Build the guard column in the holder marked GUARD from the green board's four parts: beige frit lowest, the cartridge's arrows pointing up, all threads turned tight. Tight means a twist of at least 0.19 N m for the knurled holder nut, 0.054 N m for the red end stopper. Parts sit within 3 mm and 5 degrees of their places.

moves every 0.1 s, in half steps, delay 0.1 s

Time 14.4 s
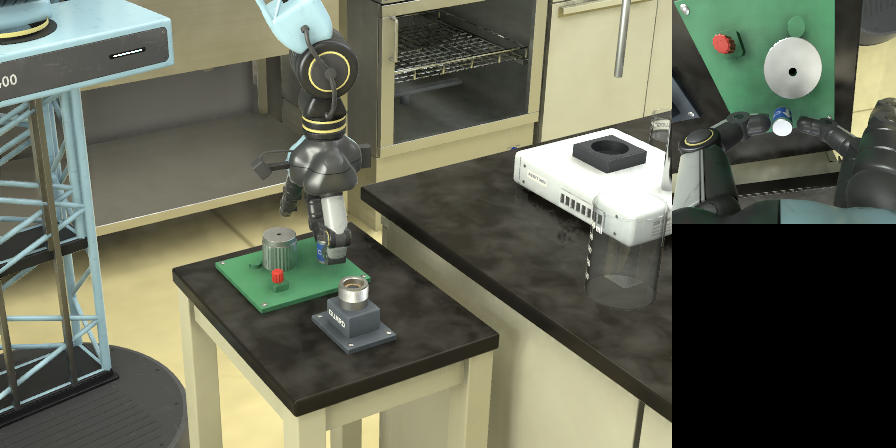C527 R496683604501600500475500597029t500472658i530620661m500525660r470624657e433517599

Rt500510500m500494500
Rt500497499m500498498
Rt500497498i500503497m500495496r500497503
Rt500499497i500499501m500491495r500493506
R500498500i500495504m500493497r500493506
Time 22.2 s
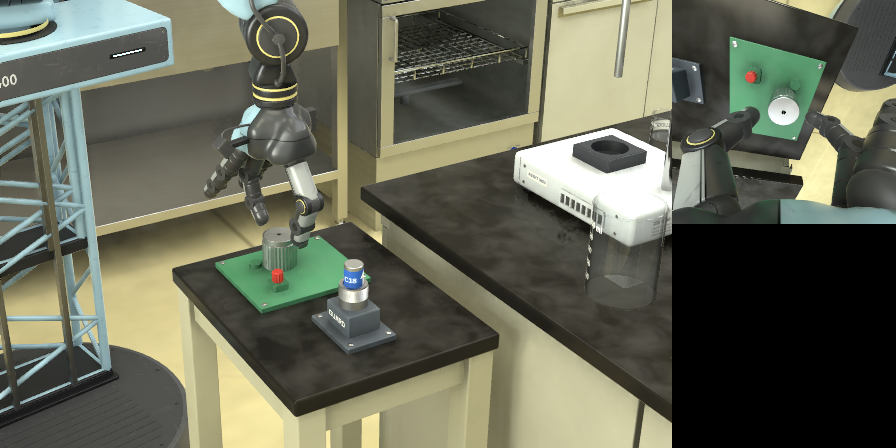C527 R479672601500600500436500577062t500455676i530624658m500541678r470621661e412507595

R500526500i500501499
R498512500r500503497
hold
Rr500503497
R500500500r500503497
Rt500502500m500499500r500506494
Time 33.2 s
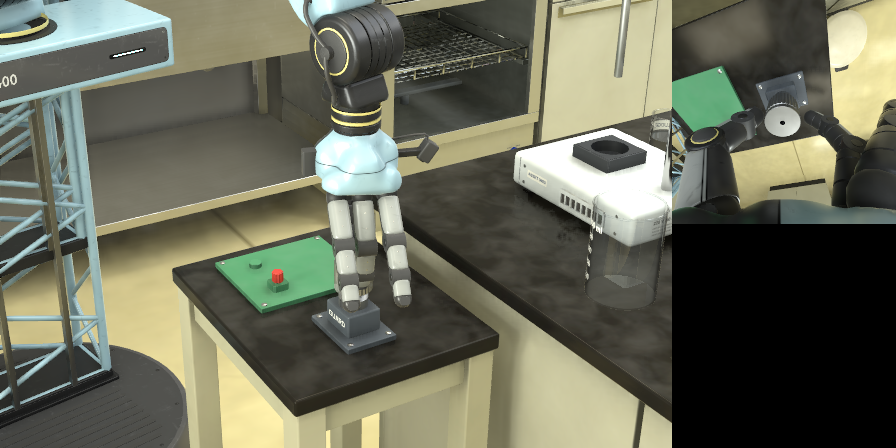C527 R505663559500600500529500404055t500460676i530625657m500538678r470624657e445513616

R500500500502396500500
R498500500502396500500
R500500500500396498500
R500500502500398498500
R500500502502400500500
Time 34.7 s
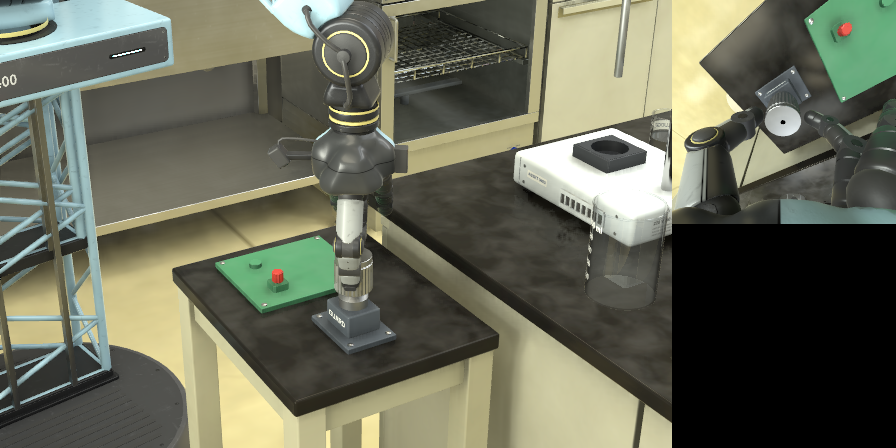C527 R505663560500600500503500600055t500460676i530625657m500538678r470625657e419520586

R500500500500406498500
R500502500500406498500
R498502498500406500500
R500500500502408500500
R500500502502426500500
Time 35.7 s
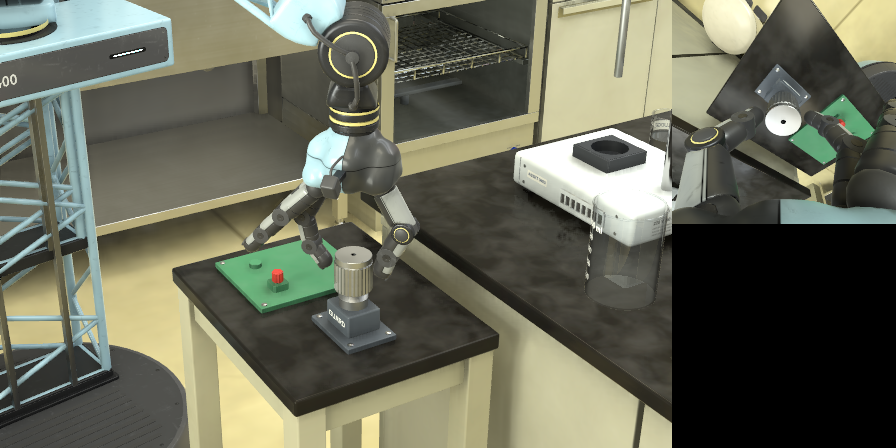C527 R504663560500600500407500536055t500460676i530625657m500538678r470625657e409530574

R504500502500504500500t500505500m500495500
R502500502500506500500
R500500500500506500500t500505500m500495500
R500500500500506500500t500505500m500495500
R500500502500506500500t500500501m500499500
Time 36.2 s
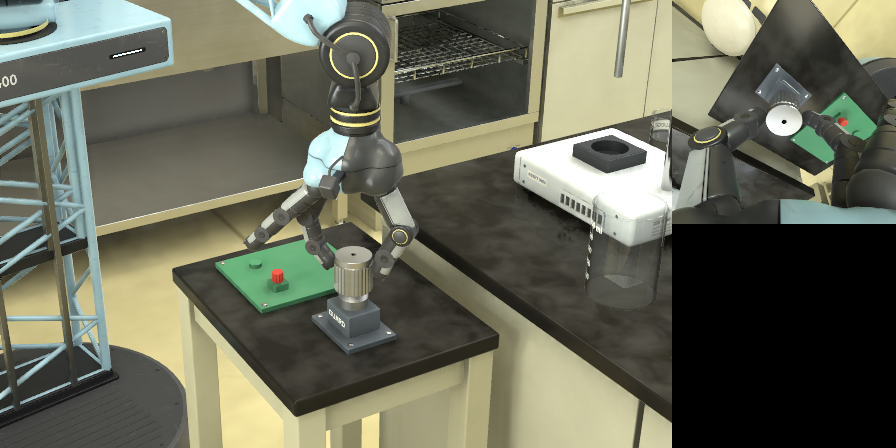C527 R505663560500600500408500539046t500464676i530625657m500534678r470625657e410530574

R500498502500508500500t500503499i500498502m500494498r500498501
R500500500500518500500t500508498i500494505m500487497r500495505
R500500500500546500500t500512497i500493506m500483495r500493506
R500500500500576500500t500511497i500493506r500492506
R500500500500590500500t500512497i500492506m500483495r500492506e521476526
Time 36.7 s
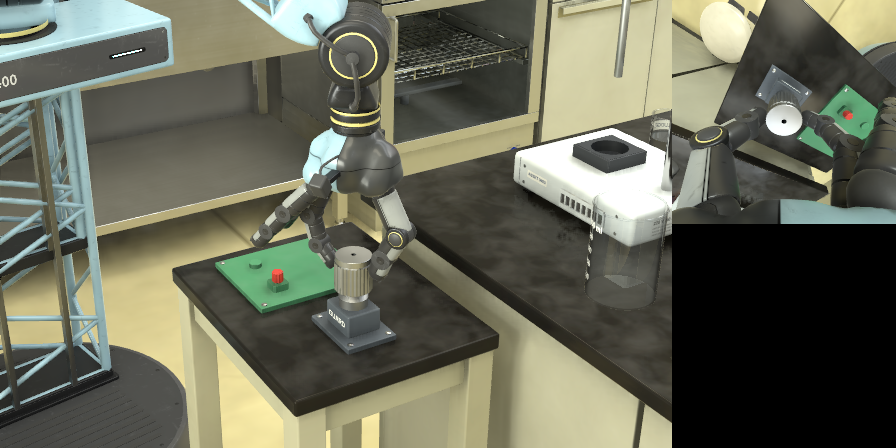C527 R505663560500600500417500556043t500466676i530620661m500532678r470620661e411528576

R500498502500594500500i500492506r500492506
R500500502500596500500i500492506r500492505
R500498502500596502500i500492505m500483496r500492505
R500498502500596502500i500495503r500492505
R500498502500596502500m500484496r500492505
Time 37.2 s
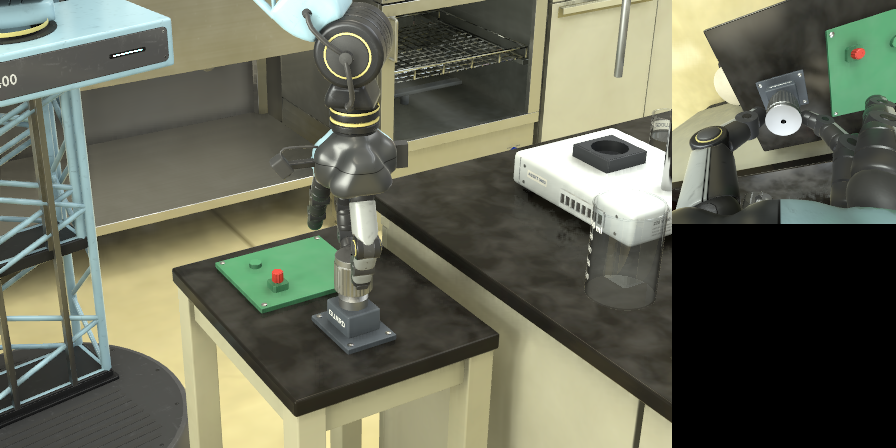C527 R505663560501600500489500599042t500466676i530609670m500531677r470607670e418521584

R500498502498596500500i500496502r500492504
R500500502500598500500
R500498502500600500500i500495503r500496501
R500498502500600502500i500495502r500496501
R500498504500600502500
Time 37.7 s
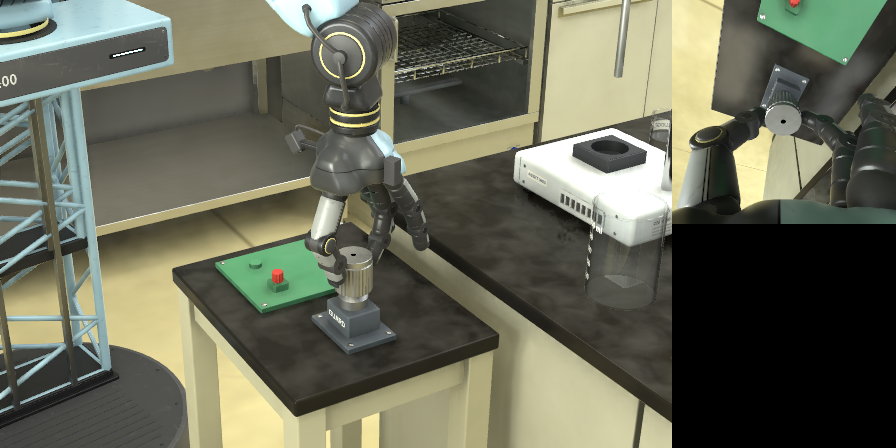C527 R505663559501600500572499570042t500465676i530602673m500531678r470597675e427516594

R500498504500600500500
R502498504500602500500i500496502
R502498504500600502500
R502498504500600502500
R502498504500602502500
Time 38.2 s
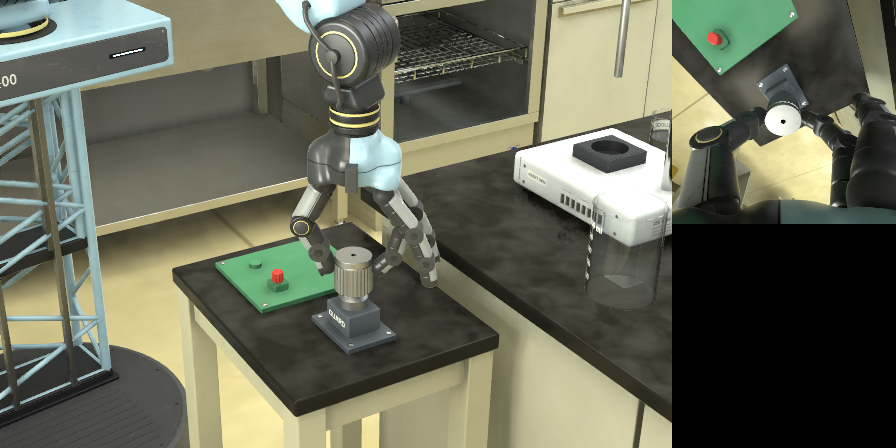C527 R505663559500600500599500483042t500465676i530596676m500531678r470594676e435514604

R504498504498604500500
R504498502498604500500
R504498502500606500500
R504498502500606500500
R504498502500606500500
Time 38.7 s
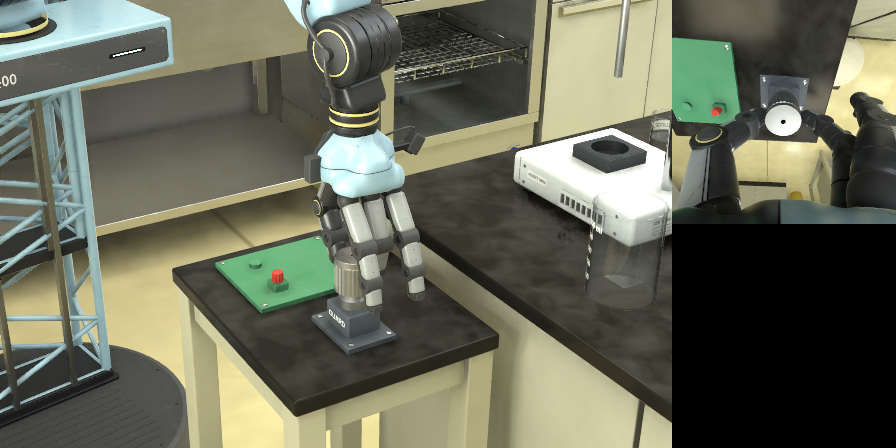C527 R504663559500600500542500409042t500465676i530595677m500531678r470594676e444513614

R506498503500604500500
R506498501500602500500
R504498500500600500500
R504498500500600500500
R504498500500600500500
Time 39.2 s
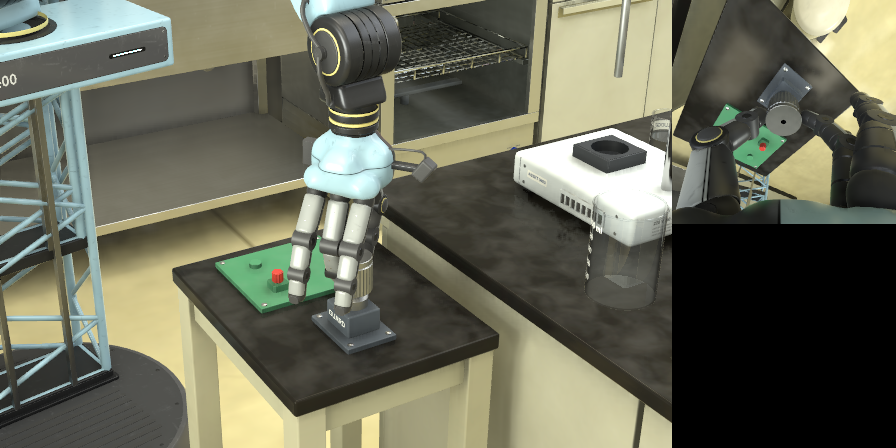C527 R504663560500600501450500414042t500466676i530595677m500531678r470594676e453515625

R504498498498600500500
R504496498498600500500
R504496498500600500500
R502498498500600500500
R502498498500598500500
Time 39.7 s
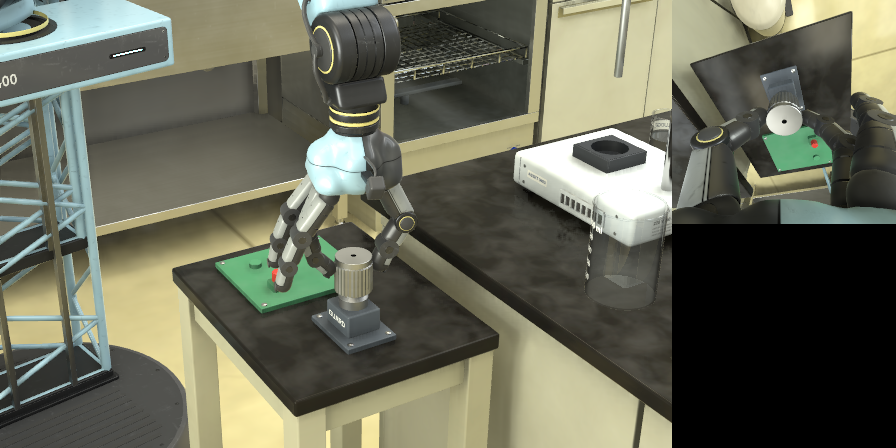C527 R505664560500600501401500489042t500467676i530595677m500532678r470594676e461518635

R502498498498596500500
R502496498498596500500
R500496500500592500500
R500498500500560500500
hold
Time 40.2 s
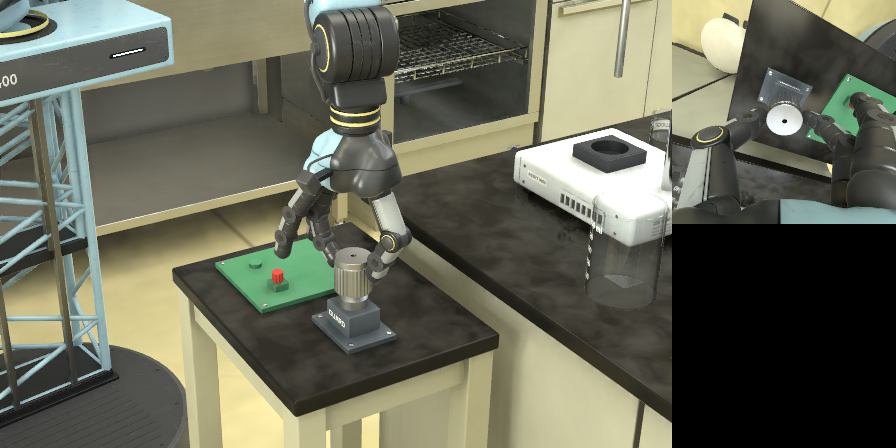C527 R505664560500600501429500571042t500467676i530595677m500533678r470594676e469524644

hold
R500496500500500500500
hold
hold
hold
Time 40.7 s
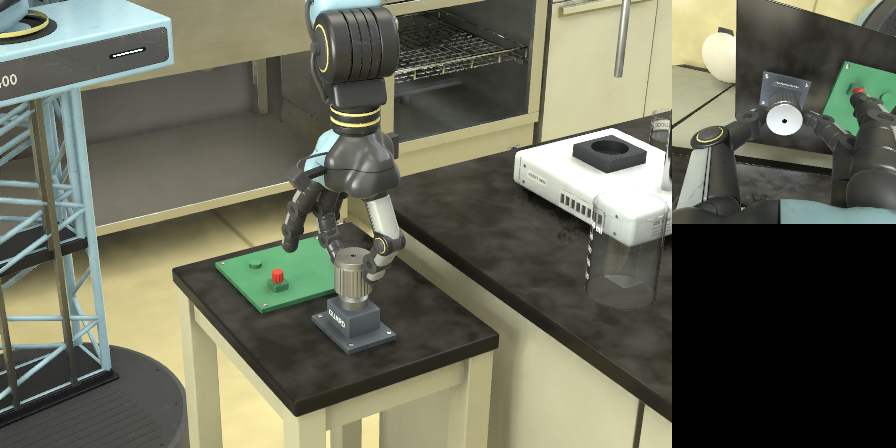C527 R505664560500600501437500578042t500467676i530595677m500533678r470594676e470525645

hold
hold
R500494500
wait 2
R500494500500498500500t500506499m500490498
R500494500500494500500t500501500m500499500
R500494500500484500500t500499500m500501500
R498496500500468500500
R498500500500442500500t500499500
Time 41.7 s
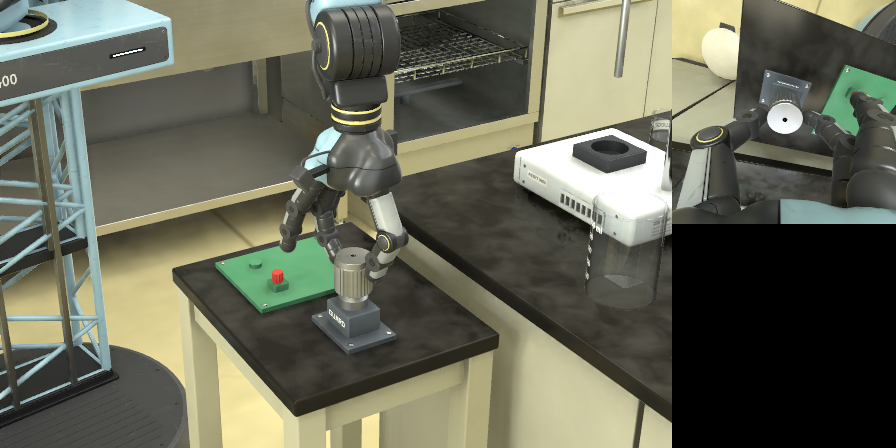C527 R505663560500600501430500572045t500466676i530595677m500535679r470594676e469524644

R498500500500418500500t500498500m500501500
R498500500500404500500t500494500i500504498m500504500r500504498
R498500500500400500500t500494499i500516491m500505499r500514493
R500500500502400500500i500520488m500503499r500522488
R500500500502400500500t500498500i500519488m500501500r500520488
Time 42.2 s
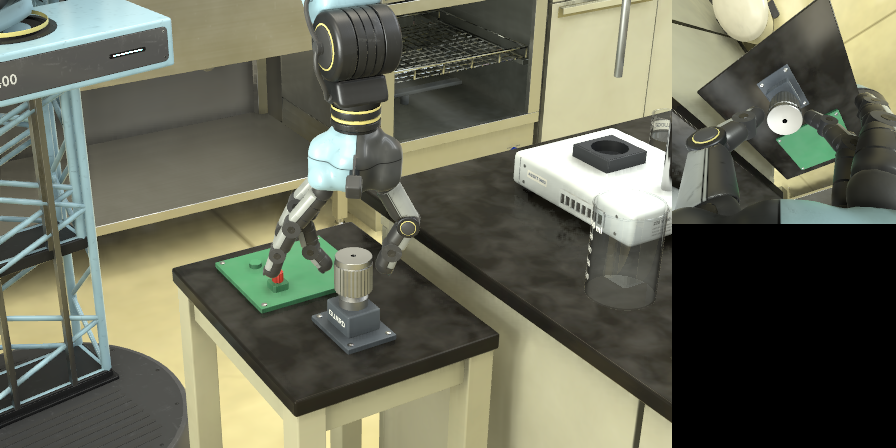C527 R505663560500600500400500500055t500460676i530604672m500539678r470603672e463519637

R500500500502400498500i500514490m500499500r500514490
R500498500500402498500i500510492r500510492
R498500500500402500500
R500500500502400500500i500504497
R500500500502400500500i500502498
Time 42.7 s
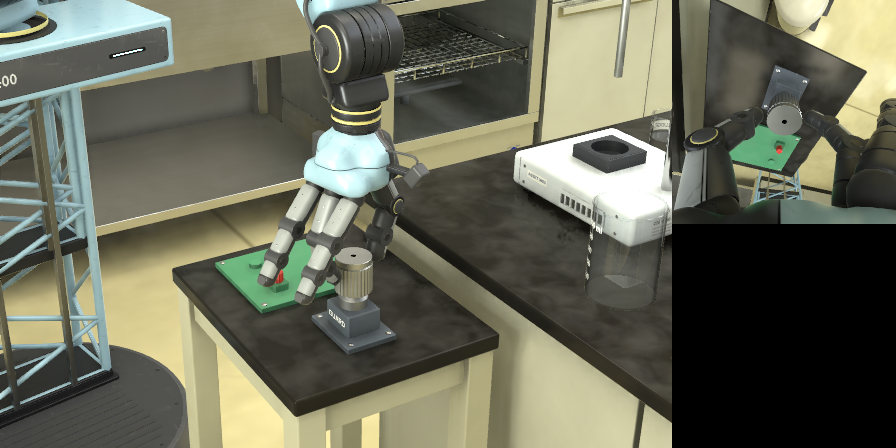C527 R505663560499600500440499420056t500459676i530623658m500538678r470623658e455515627

R500498500500398498500r500501499
R500500502500396498500
R500500500502396500500
R500500498502396500500
R500500500500396500500
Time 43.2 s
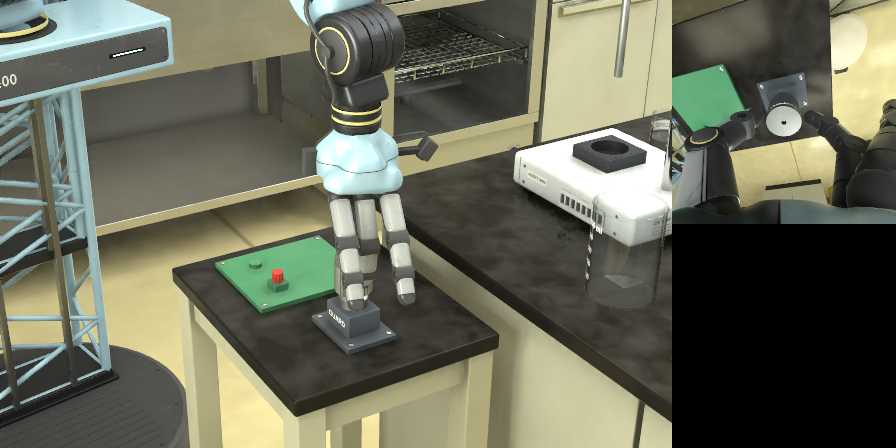C527 R505663560499600500532500405056t500459676i530624657m500538678r470624657e446513617

R500498502500396500500
R500500502502396500500
R500500500502396500500
R500500500502398500500
R500500500500400498500
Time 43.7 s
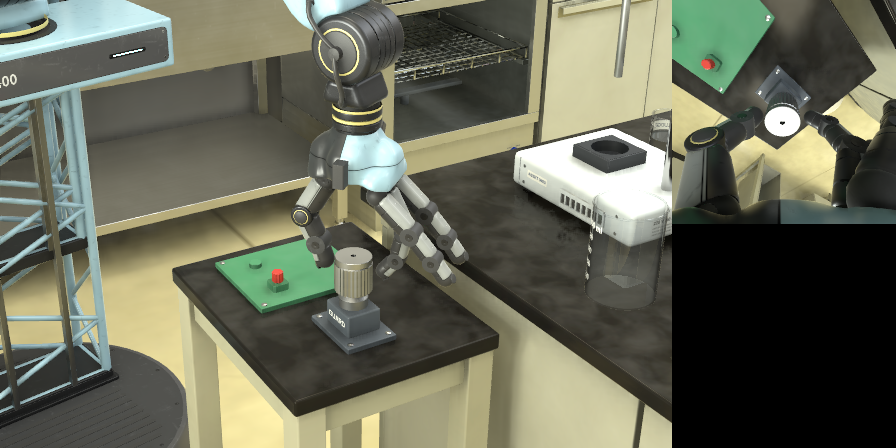C527 R505663560499600499596500474056t500459676i530624657m500538678r470625657e437513607

R500500500502402498500
R498500500502402500500
R498500502500400500500
R500502502500400500500
R500500500502400500500
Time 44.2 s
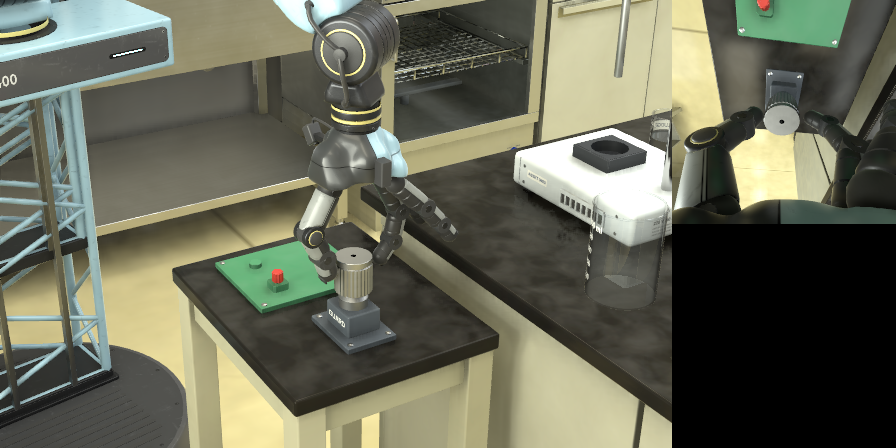C527 R505663560500600499578500562056t500459676i530624657m500538678r470625657e429515597

R500500500502402500500
R498500500500404498500
R498500502500404498500
R498500500500404500500
R500502500502406500500
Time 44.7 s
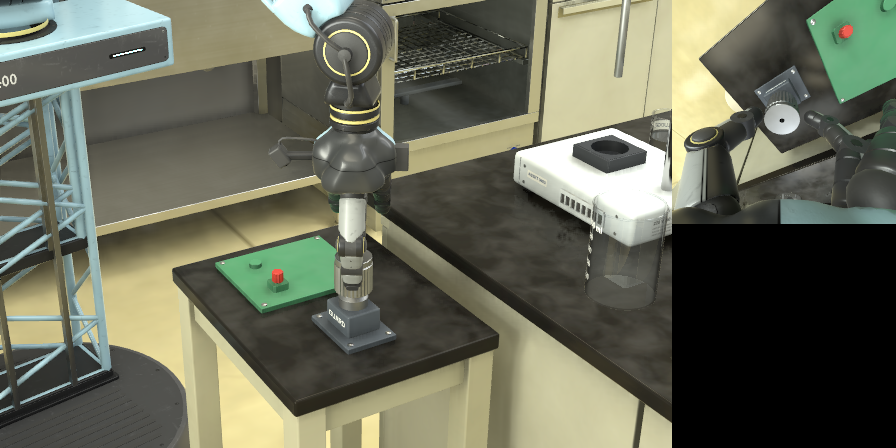C527 R505663560500600500499500600056t500459676i530624657m500538678r470625657e420519587

R500502500502406500500
R498500500500404498500
R500500500500406498500
R500500500500408500500
R500502500500418500500
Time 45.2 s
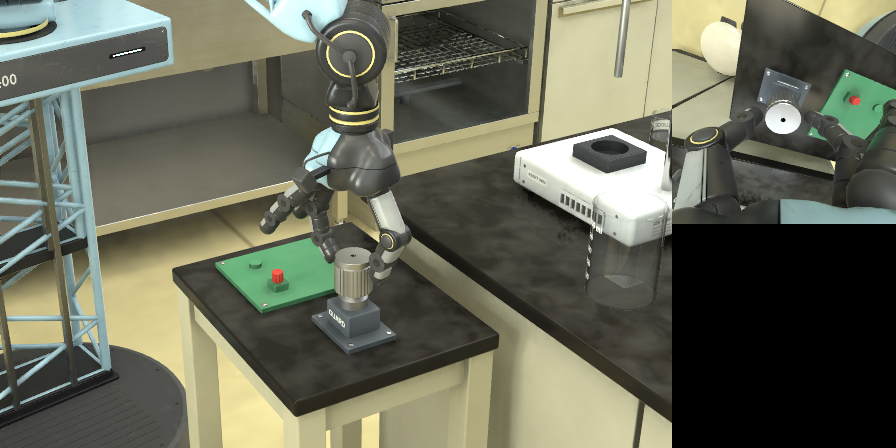C527 R505663560500600500422500563056t500459676i530624657m500538678r470625657e412526577

R500500500500450500500
hold
hold
hold
hold
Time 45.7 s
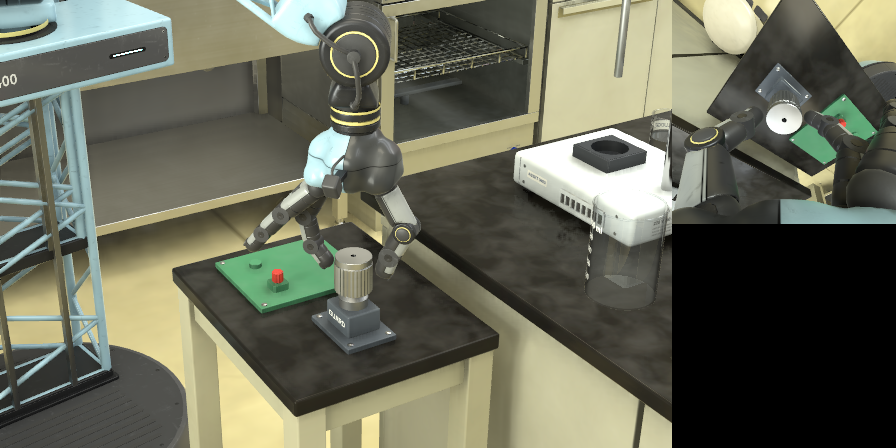C527 R505663560500600500407500536056t500459676i530624657m500538678r470625657e410529574

hold
R500502500
hold
R500502500
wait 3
R498500500502502500500t500504500m500496500
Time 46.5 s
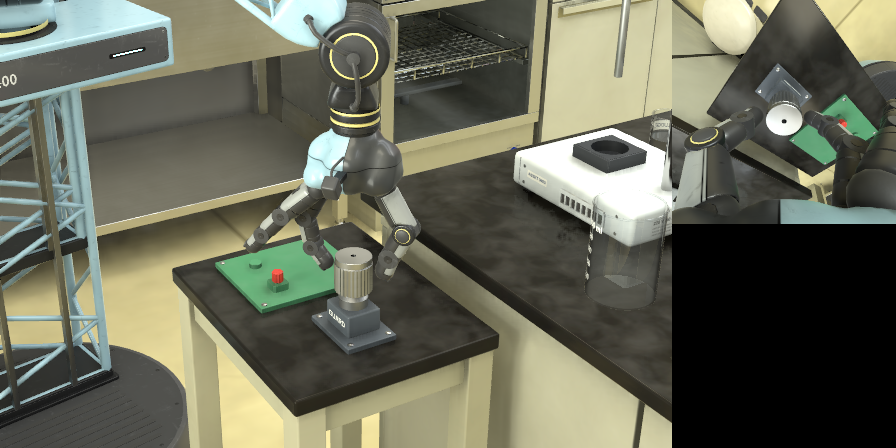C527 R505663560500600500407500536056t500459676i530624657m500538678r470625657e410530574

R498500500500504500500t500505500m500495500
R498500498500506500500t500505500m500495500
R500498500500506500500t500505500m500495500
R500500500500504500500t500505500m500495500
R500500500500506500500t500502499m500497499
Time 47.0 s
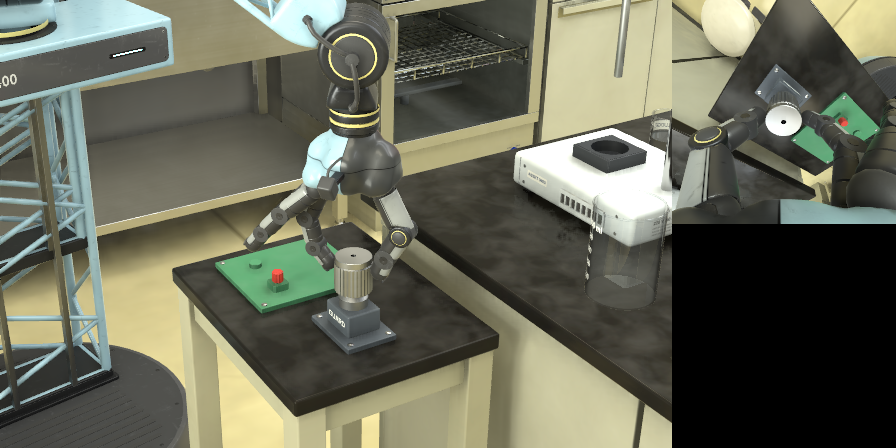C527 R505663560500600500408500540046t500464676i530624657m500533678r470625657e410529574

R500500500500508500500t500506498i500496504m500490497r500495504
R500500500500516500500t500510497i500493506m500484495r500493506e500498502
R500498502500546500500t500511497i500493506m500483495r500492506
R500498502500576500500t500511497i500492506m500483495r500492506
R500498500500592500500i500492506r500492506
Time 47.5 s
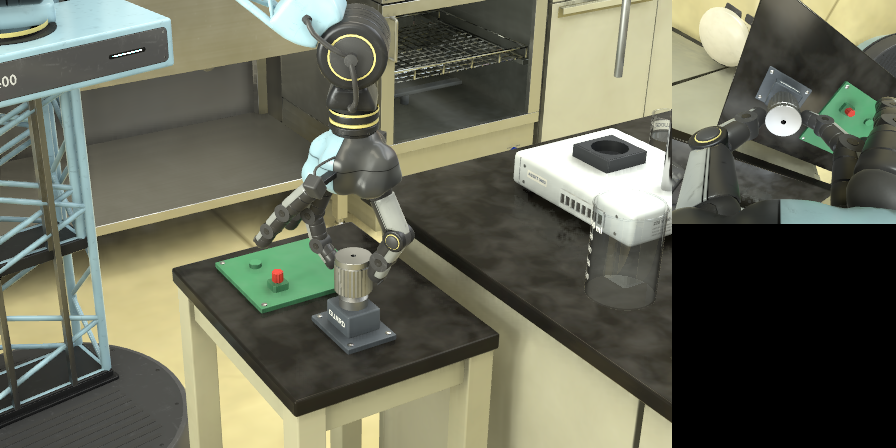C527 R505663560500600500421500562043t500465676i530618662m500531678r470617663e411528575

R500498500500596500500i500492506r500492505
R500498500500596502500i500492505m500484496r500492505
R500498502500596502500i500492505r500492505
R500498502498596500500i500492505r500492505
R500498500498596500500i500492505r500492505
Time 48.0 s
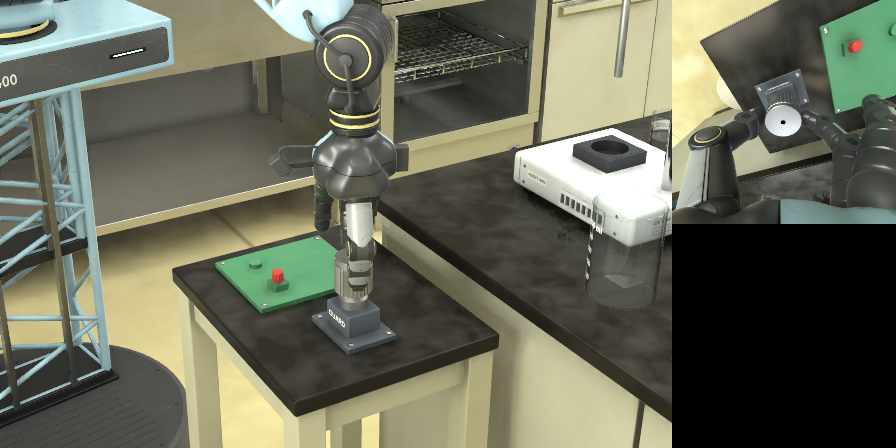C527 R505664560501600500499500600043t500465675i530606671m500531678r470605671e418521584

R500498500500596502500r500491504
R500498500500596502500
R498498500500598500500
R498498502498600500500
R500498502500602502500
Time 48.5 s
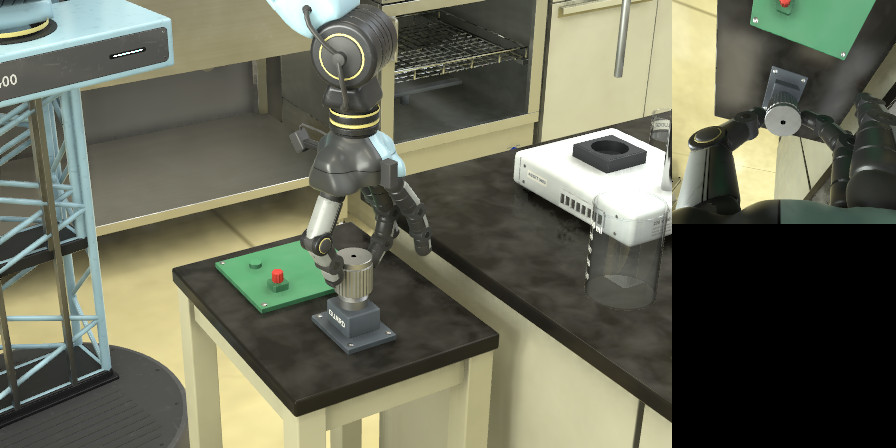C527 R505664559501600500578499563043t500465675i530599675m500531678r470595676e427516594

R500498502500600502500
R500498502500600502500
R500498502498600500500
R500498502498600500500
R500498502500602502500
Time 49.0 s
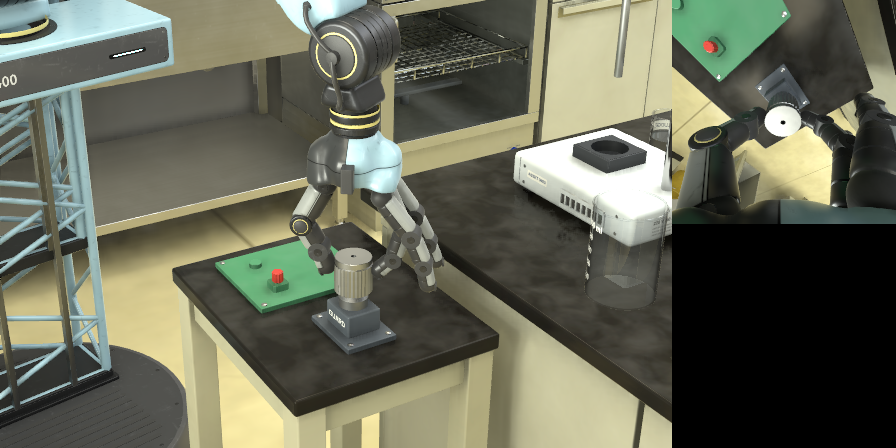C527 R505664559501600499597499474043t500465675i530599675m500531678r470595676e436514604

R500498500500604502500
R500498500500606502500
R500496502500606500500
R502498502500604500500
R502498502500604500500
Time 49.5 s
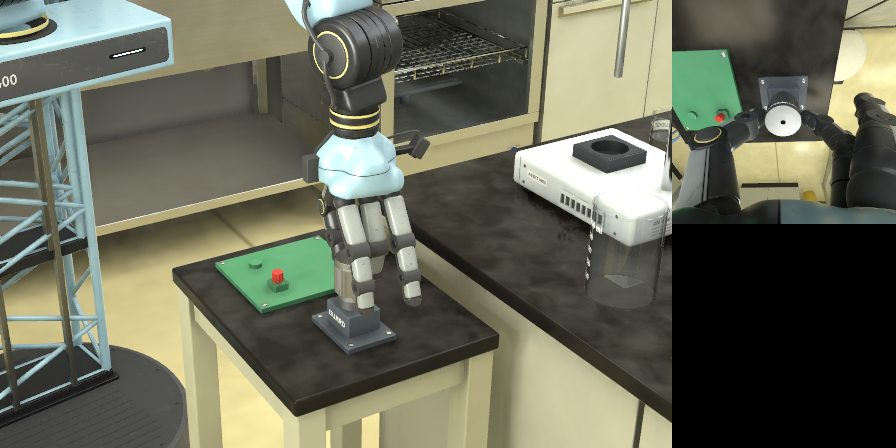C527 R504664559500600500533500406043t500465675i530599675m500531678r470595676e444513615

R502496500500604502500
R502496500500602502500
R502496500498600500500
R502496500498600500500
R502496500500600500500
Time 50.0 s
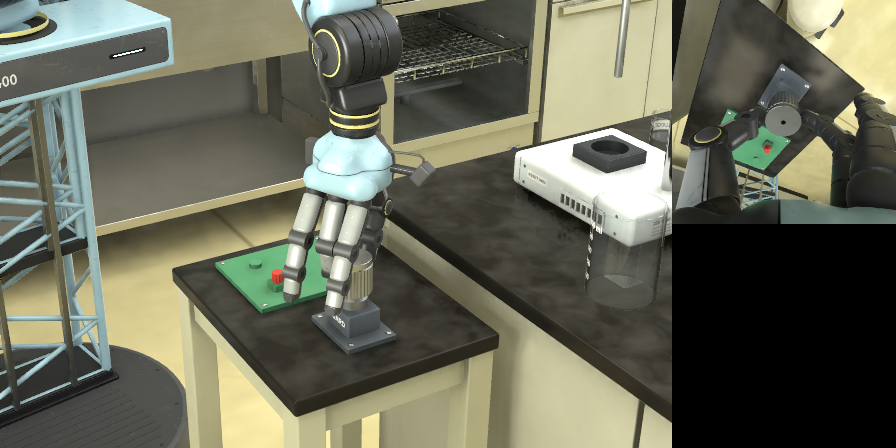C527 R504664560500600500442500419043t500465675i530599675m500531678r470595676e453515625

R502496500500600500500
R502496498500600500500
R502496498500600500500
R500496498498600500500
R500496500498598500500
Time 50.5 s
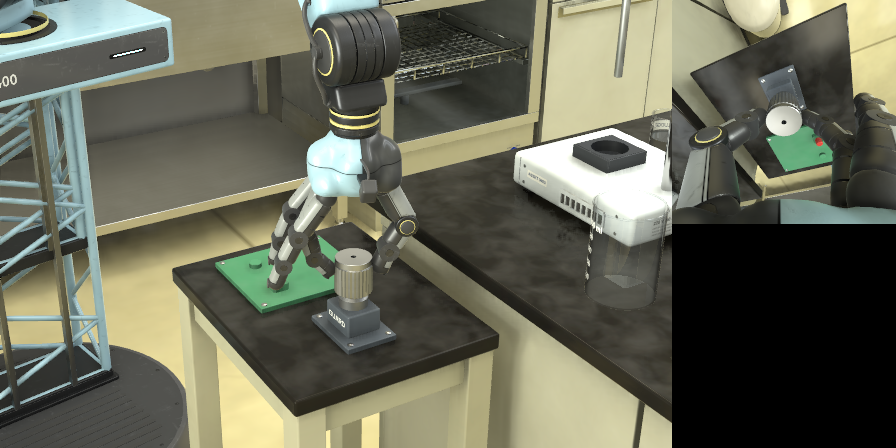C527 R504664560500600501400500498043t500466675i530599675m500532678r470595676e461519634

R500498500498596500500
R500498498500596500500
R500496500500592500500
R500496498500560500500
hold
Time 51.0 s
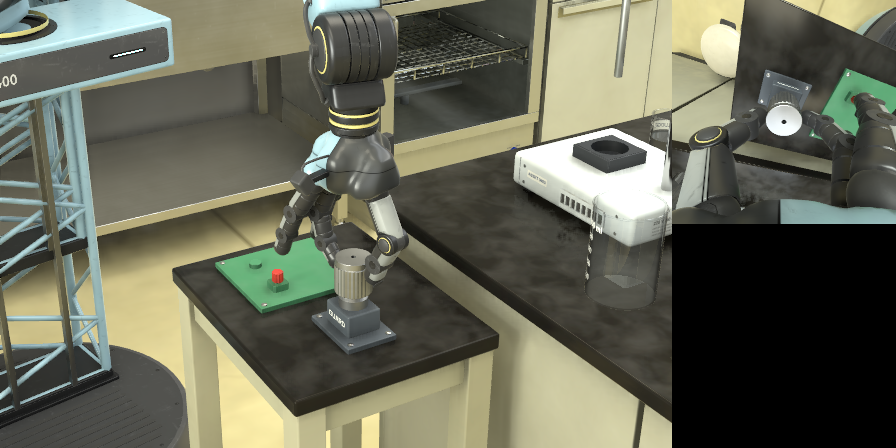C527 R505664560500600501434500575043t500466675i530599675m500532678r470595676e469524644

Rm500482495r500499501
R500496500498500500500
hold
hold
R500496500500496500500t500508498m500485496
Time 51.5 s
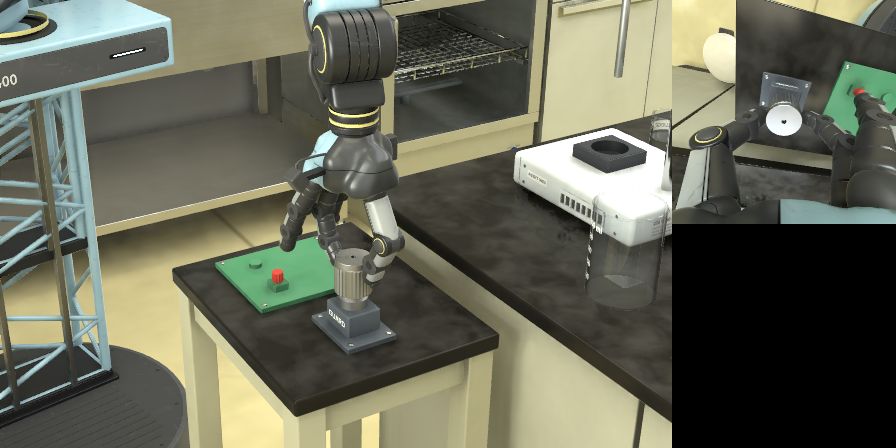C527 R505664560501600500437500578043t500466675i530599675m500532678r470594676e470525645

R500496500500492500500t500503500m500494499
R500498498500482500500t500499500m500501500
R498498498500468500500
R498498500500442500500t500499500
R498500500500418500500t500498500m500500499
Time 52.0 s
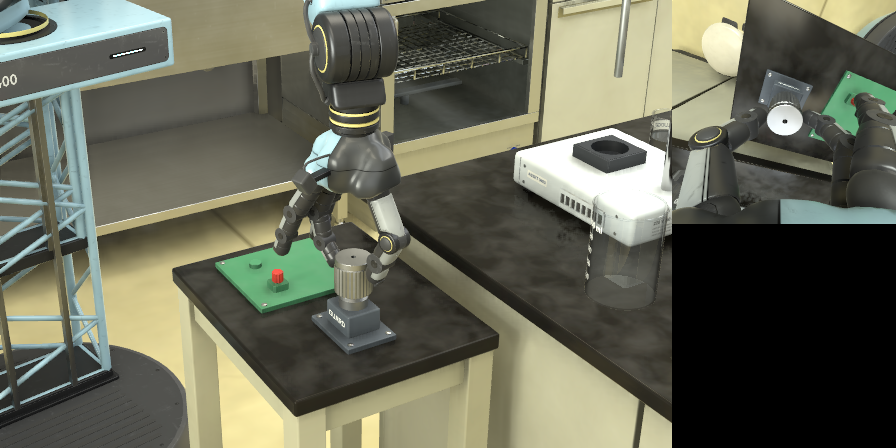C527 R505664560500600500424500565046t500465676i530599675m500534679r470594677e469524643

R498500500500406500500t500497500m500502500
R498502500502402500500t500495500m500504500
R500500500502400500500i500503498r500504498
R500500500500400500500t500498500i500514491r500516491
R500500500500400500500t500499500i500519487r500517491
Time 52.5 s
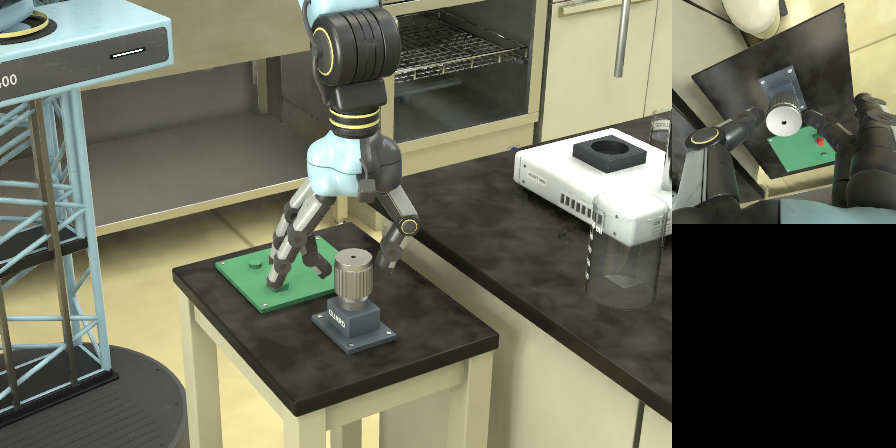C527 R505664559500600501402500482054t500460676i530601674m500538678r470596676e461519634

R500498500500400500500i500516489r500516490
R500500500502400500500i500513490r500514490
R500500500502400500500r500513490
R500498500500398498500i500505496r500509493
R500498500500396498500i500503498r500505496
